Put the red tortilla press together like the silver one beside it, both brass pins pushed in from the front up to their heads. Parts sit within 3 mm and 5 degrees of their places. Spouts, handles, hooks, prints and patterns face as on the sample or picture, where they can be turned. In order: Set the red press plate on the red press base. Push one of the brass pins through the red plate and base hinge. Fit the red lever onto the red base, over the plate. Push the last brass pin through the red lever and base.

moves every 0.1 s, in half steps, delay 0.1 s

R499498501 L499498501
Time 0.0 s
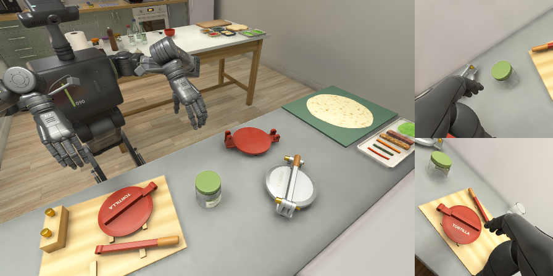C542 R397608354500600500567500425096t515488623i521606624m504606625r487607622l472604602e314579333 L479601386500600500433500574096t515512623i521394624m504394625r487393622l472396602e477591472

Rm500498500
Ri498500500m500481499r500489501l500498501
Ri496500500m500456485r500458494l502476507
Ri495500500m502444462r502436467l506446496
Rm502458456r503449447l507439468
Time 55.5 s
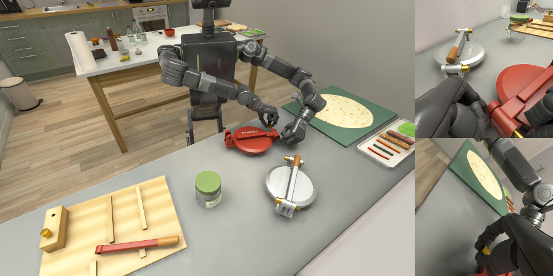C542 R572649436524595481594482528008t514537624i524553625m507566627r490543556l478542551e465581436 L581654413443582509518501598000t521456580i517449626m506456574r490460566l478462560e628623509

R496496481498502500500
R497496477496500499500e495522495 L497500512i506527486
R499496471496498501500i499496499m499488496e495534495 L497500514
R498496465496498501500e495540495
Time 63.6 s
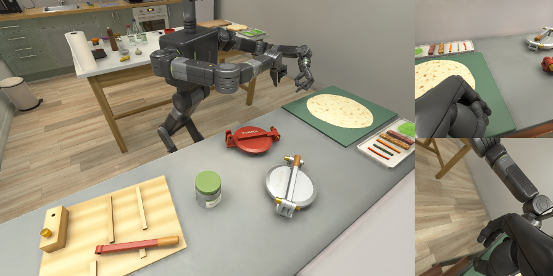C542 R594627502531595503539484591025t515527624i524567625m506567626r490540566l479539560e516582423 L624637496453582468444500583000t521456580i518453624m506456574r490460566l478462560e584610590

hold
hold
hold
hold
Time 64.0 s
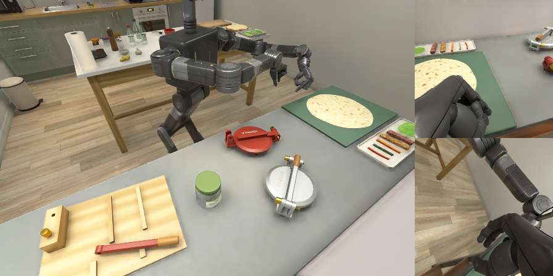C542 R594627503531595503539484591025t515527624i524567625m506567626r490540566l479539560e517582423 L625637497453582467443500582000t521456580i518453624m506456574r490460566l478462560e583610590

hold
hold
hold
E490501
E465502
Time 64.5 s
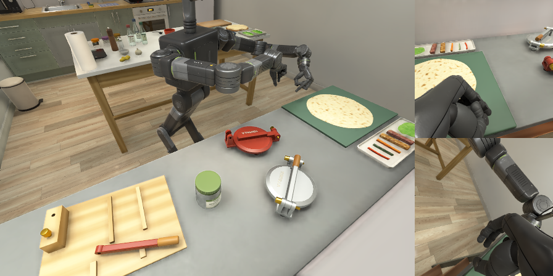C542 R594627503531595503539484591025t515527624i524567625m506567626r490540566l479539560e517582423 L625637497453582467443500582000t521456580i518453624m506456574r490460566l478462560e583610590

E434504
E409506
E403506
E418505
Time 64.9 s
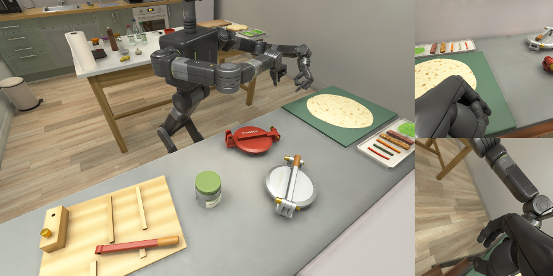C542 R594627503531595503539484591025t515527624i524567625m506567626r490540566l479539560e517582423 L625637497453582467443500582000t521456580i518453624m506456574r490460566l478462560e583610590

E448503
hold
hold
hold
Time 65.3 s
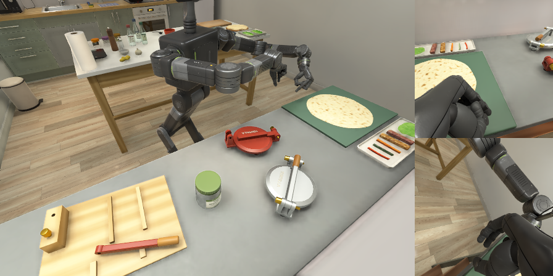C542 R594627503531595503539484591025t515527624i524567625m506567626r490540566l479539560e517582423 L625637497453582467443500582000t521456580i518453624m506456574r490460566l478462560e583610590

hold
hold
hold
R490498490500494500500t500499500m500501500 L493496492500502500500
R480498475500488500500 L490496481500504500500
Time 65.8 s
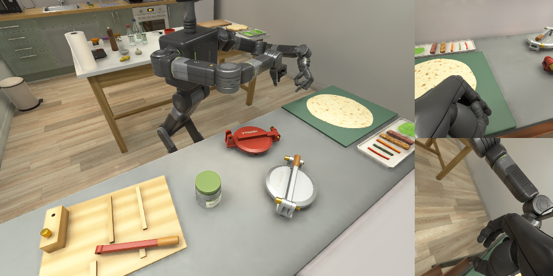C542 R594627502531595503538484591025t515527624i524567625m506567626r490540566l479539560e517582423 L625637497453582467443500582000t521456580i518453624m506456574r490460566l478462560e583610590

R466498454499478502500 L484496466500506500500
R454496438498470504500 L480496453501510498500
R447496430498464504500 L477496446501512498500
R445498426498462504500 L475496445500512500500
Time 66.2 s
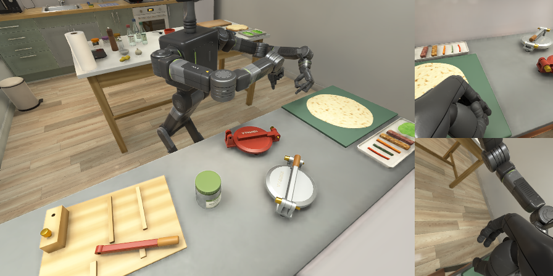C542 R587626492529595508521486597026t515526624i524567625m506567626r490540566l479539560e512586416 L621636489451582471449500586000t521456580i518453624m506456574r490460566l478462560e585612585

R447498427498462504500 L477496446500512500500
R446496429496462503500 L475496445500512500500
R445498426496460503500 L475494445500512500500
R445498426498460504500 L475496445498512499500
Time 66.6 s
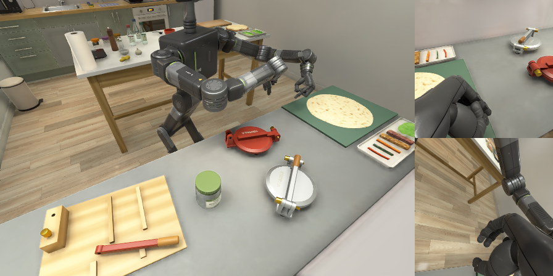C542 R575626476525596514493488599026t515526624i524567625m506567626r490540566l479539560e504591407 L617636477448582475457500590000t521456580i518453624m506456574r490460566l478462560e588613575

R447498427498462504500 L476496444498512499500
R445498426497462505500 L476496444500512500500
R445498426495462504500 L475494445500512500500
R447498427495462504500 L475496445500512500500
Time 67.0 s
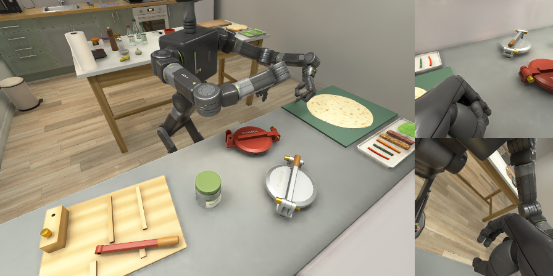C542 R562626459517597519462489592026t515526624i524567625m506567626r490540566l479539560e496593401 L611636464446582481466500594000t521456580i518453624m506456574r490460566l478462560e590614560

R447496427495462504500 L475496445501512498500e503490445
R445496426498460504500 L475496445501512498500e502488442
R448498425496462503500 L476496444498512499500e499490440
R447498427496462503500e484482487 L476496444498512499500
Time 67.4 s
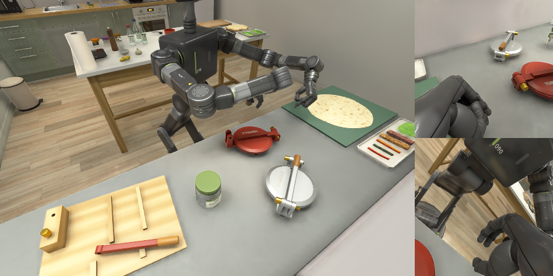C542 R552626445511597521441489580026t515526624i524567625m506567626r490540566l479539560e493592399 L607635454444582485474500597000t521456580i518453624m506456574r490460566l478462560e590613551

R447498427495460502500e483462486 L475496445500512500500
R447498427495462502500e476446485 L476496448500512500500
R447496427495462502500e474440485 L477494446500512500500
R446498429495462502500e474440490 L477496446500510500500
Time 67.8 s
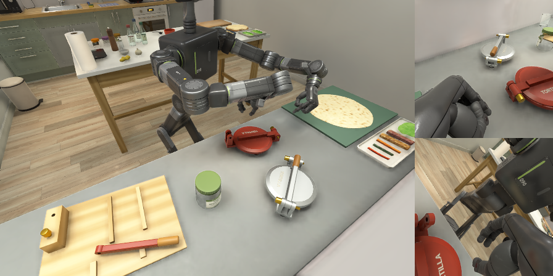C542 R539626427503598520418491557026t515526624i524567625m506567626r490540566l479539560e486582394 L602635440443582491485500599000t521456580i518453624m506456574r490460566l478462560e588609534

R446498432496462500500e473444492 L479496452499510497500
R447498430496462500500e473448494 L480498462501510498500
R446496429496462500500e472448496 L486494472500506500500
R446498432496462500500e471452498 L493498484500502500500
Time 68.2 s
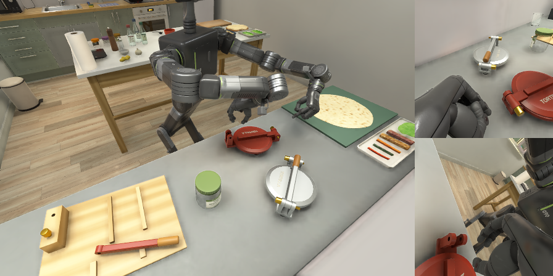C542 R529626413499598518407492535026t515526624i524567625m506567626r490540566l479539560e481573393 L599635431443582495491500600000t521456580i518453624m506456574r490460566l478462560e585606524

R448496433496462500500e469456499 L496498495498502499500
R452496437496464500500e473464499
R471498461496476498500e482480499
R488498489
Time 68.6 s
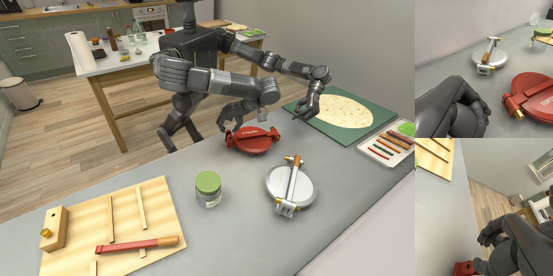C542 R518626398496599515401494508026t515526624i524567625m506567626r490540566l479539560e472562392 L598635430443582496492500600000t521456580i518453624m506456574r490460566l478462560e584605521

R499498502
hold
hold
hold
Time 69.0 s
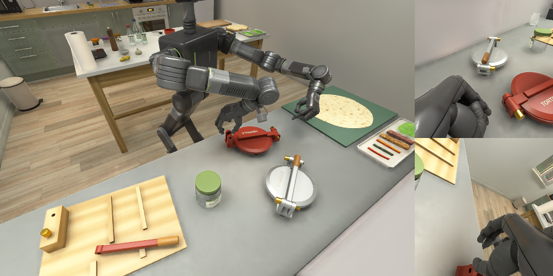C542 R518626398495599515400494508026t515526624i524567625m506567626r490540566l479539560e472562392 L598635430443582495492500600000t521456580i518453624m506456574r490460566l478462560e584606521

R499498506 L500496504
R501498507 L501496507
hold
hold
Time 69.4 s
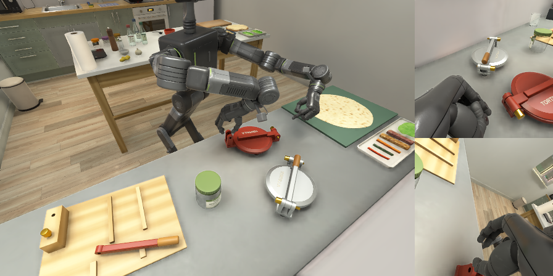C542 R518626398495599515400494508026t515526624i524567625m506567626r490540566l479539560e472562392 L598635430443582495492500600000t521456580i518453624m506456574r490460566l478462560e584606522

hold
R477498471497484501500e486494497
R454498443497468501500e465488492
R445496431496462498500e453488490
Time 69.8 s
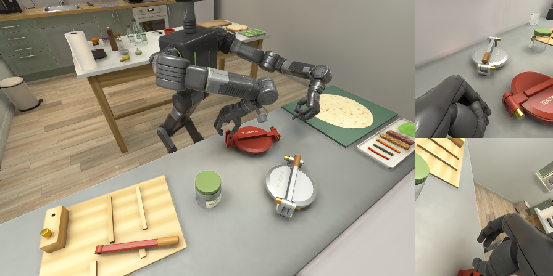C542 R515626394494599513400494500026t515526624i524567625m506567626r490540566l479539560e471562391 L598635430443582495492500600000t521456580i518453624m506456574r490460566l478462560e584606522

R445498431496462498500e448494490
R445498431496462498500
R447496430496462498500
R447496430496462498500
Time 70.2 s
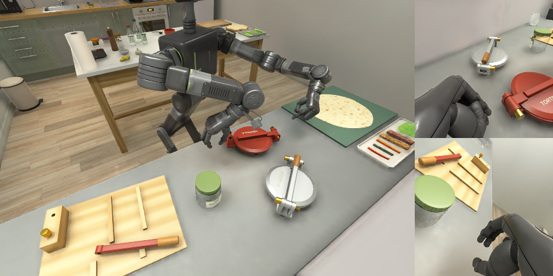C542 R503626378493599510404496472026t515526624i524567625m506567626r490540566l479539560e459560389 L598635430443582495492500600000t521456580i518453624m506456574r490460566l478462560e584606522

R445498431496462498500
R445498431496462498500
R446496429496462498500
R446498429497462496500e429510504
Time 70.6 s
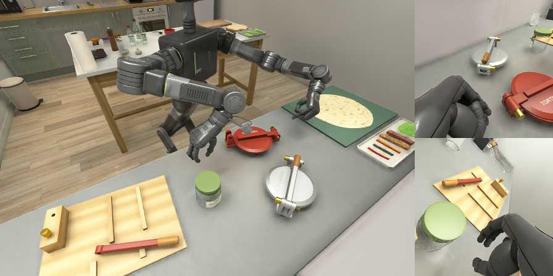C542 R490626360492600506418496443026t515526624i524567625m506567626r490540566l479539560e440563388 L598635430443582495492500600000t521456580i518453624m506456574r490460566l478462560e584605522

R444498428497462496500e425518507
R444496428497460496500e421540507
R444498428497462496500e424552509
R443498425499462497500e429550513
